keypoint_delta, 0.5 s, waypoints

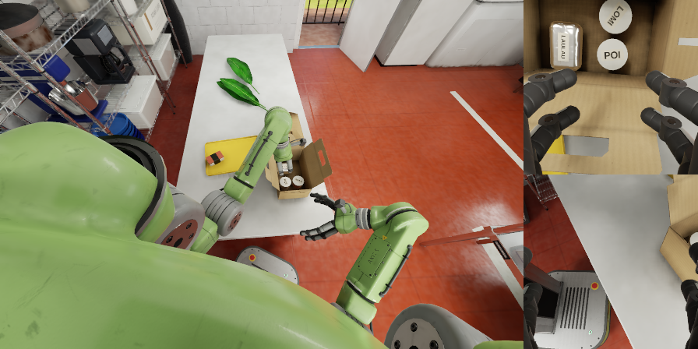R 172 603 173, -74 64 24, 36 7 93, 126, tips 18 -74 147, 18 74 147, -18 74 147, -18 -74 147. L 93 624 399, 18 98 3, 13 1 -99, 57, tips 19 36 146, 18 -36 146, -18 -36 146, -18 37 146. Base. Camera 832, 0 87 49, 100 0 0

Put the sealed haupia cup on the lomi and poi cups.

R499500500501500500501499500 L410467570522499509493499511t500502500i500498500m500499500r500502500 B500500500
